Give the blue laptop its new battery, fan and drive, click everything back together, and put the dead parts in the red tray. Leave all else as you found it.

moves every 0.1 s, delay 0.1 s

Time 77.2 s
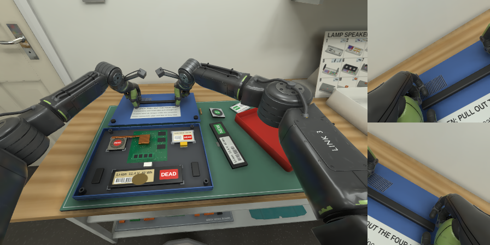C543 R496606396483598493493506600017t517525607i517569608m506544571r490541561l478540556e561552321 L452604394517599497507496400017t517475607i517431608m506456571r490459562l478461557e415562301 E493543

Rm500500502r500500502 Lr500500502l500500502
R501498499r500500502 Lm500500501r500500502
R501492499r500500502l500500501 L501493499m500500501r500500502
R500485499r500500502 L501485498r500500502
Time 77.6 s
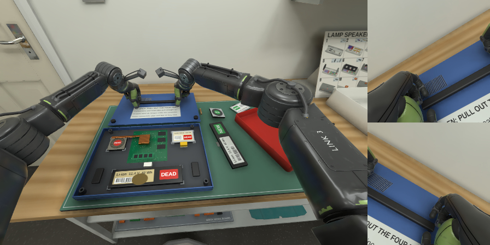C543 R496606396483598493493506600016t517525606i517569608m506544574r490541564l479539559e561552321 L452604394517599497507496400016t517475606i517432608m506457574r490459564l478461559e415562301 E493543

R500475498 L503474493500503500500
R501468495500498499500 L504468487500507501500
R505472480501488498500 L509475472500515502500
R509482464501478498500 L514489457501524502500
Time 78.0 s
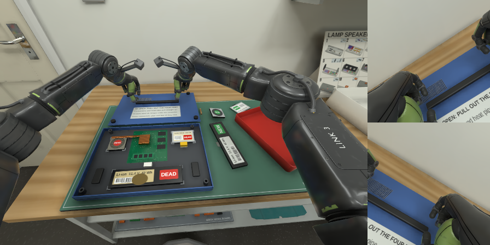C543 R496595395484599493490506599016t517525606i517569608m506544574r490540566l479539560e562548320 L454593390516599497500497400016t517475606i517432608m506457574r490459566l478461559e414558300 E493543

R511491455501473498500e542496493 L517497449501528502500e470506481
R511497452501471497500e540499491 L517499447501529503500e473506481
R512501450501470497500e537504490 L517499447501530503500e478504483
R512502450501469497500e534506489 L517500447501530502500
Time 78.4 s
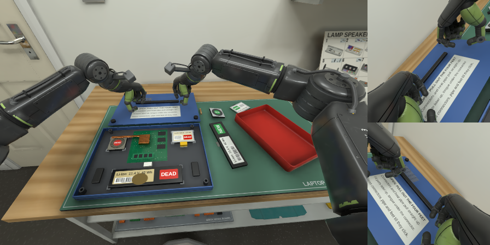C543 R501592376492599490451505587016t517525606i517569608m506544574r490540566l479539560e579545317 L460592369509599494459498409016t517475606i517432608m506457574r490459566l478461559e401559292 E493543

R512501450502469497500e530506489 L517500447501529501500
R511501450502469498500e526505489 L517499447502529501500
R511501450502469498500e524508489 L517500447502530501500
R511501450502470498500e522509489 L517500447502530501500
